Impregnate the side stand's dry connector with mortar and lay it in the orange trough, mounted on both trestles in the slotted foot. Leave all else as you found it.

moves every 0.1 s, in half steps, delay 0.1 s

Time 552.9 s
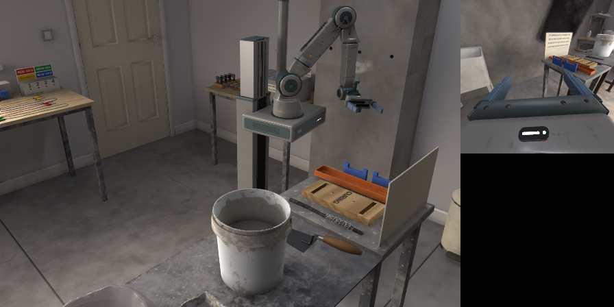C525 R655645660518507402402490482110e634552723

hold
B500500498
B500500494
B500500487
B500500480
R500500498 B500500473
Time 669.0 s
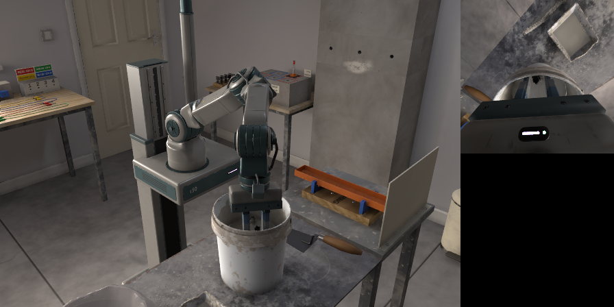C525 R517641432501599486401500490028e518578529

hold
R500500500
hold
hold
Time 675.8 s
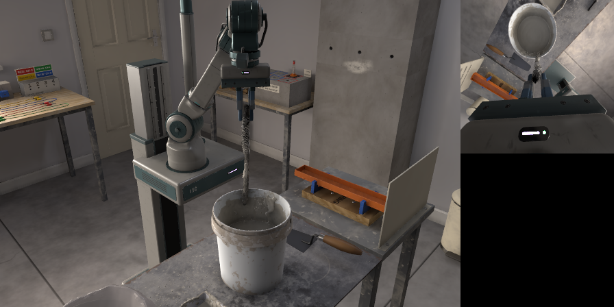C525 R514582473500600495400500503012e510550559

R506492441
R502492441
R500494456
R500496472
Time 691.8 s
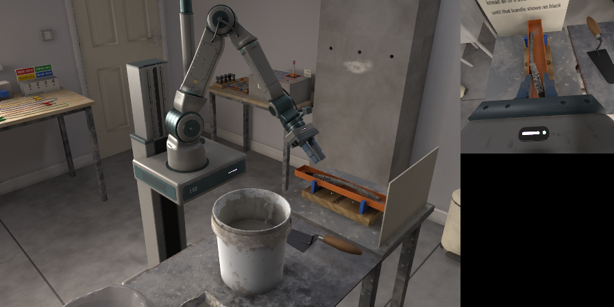C525 R580646545551566445427500432024e497540603

R542466454505502505500e518508502
R546468453505500505500e516502468
R546468451505500505500e512496438
R538470455505500505500e508496436
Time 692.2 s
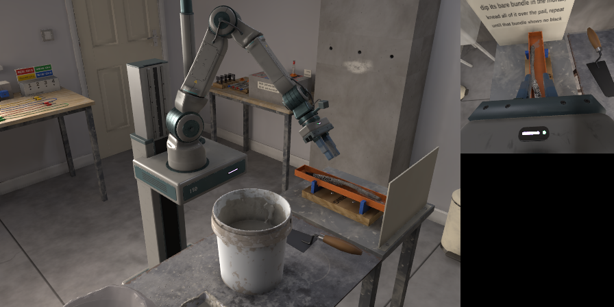C525 R589639535549570448427500432024e501541597

R530476468504500503500
R518486483502498502500
R507494493
hold
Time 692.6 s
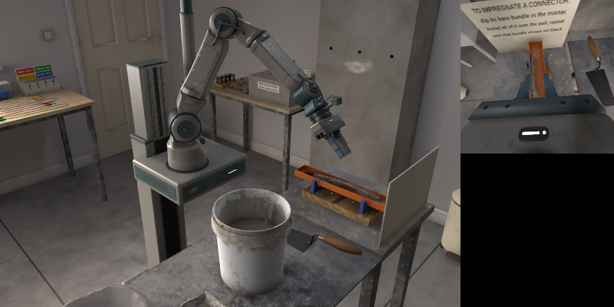C525 R594635530548572449427500432024e501540590

R500500500
hold
R495498505500500500540
R488492514500500500540
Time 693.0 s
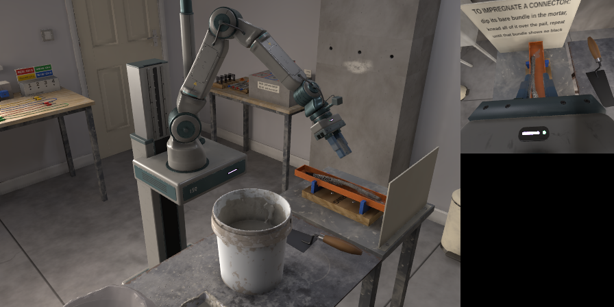C525 R594635530548572449427500432029e501540590

R473482526500500500540
R459474540500500500540
R448468549498500498540
R447466554498500498512
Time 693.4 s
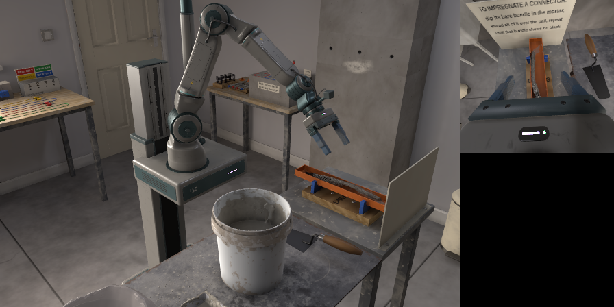C525 R586630538548571449427500431109e490536591

R456472546
R468480533
R482490519
hold
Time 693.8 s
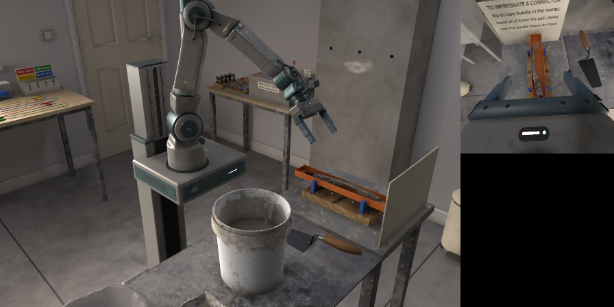C525 R579625546548571449427500431110e479533590

hold
hold
hold
hold
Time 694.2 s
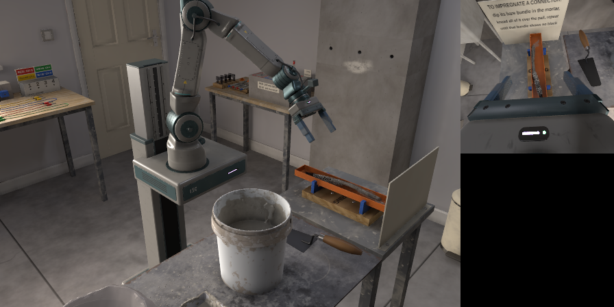C525 R579625546548571449427500432110e479533590

hold
hold
hold
hold
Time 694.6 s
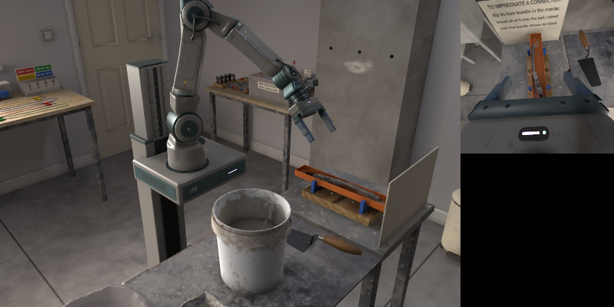C525 R579625546548571449427500432110e479533590

hold
hold
hold
hold
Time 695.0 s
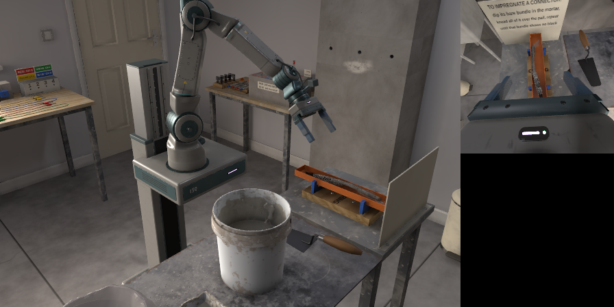C525 R579625546548571449427500432110e479533590

hold
hold
hold
hold
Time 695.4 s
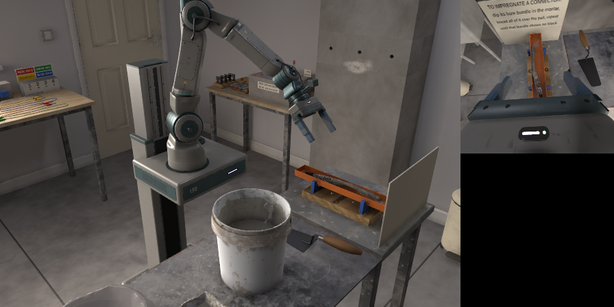C525 R579625546548571449427500432110e479533590

done
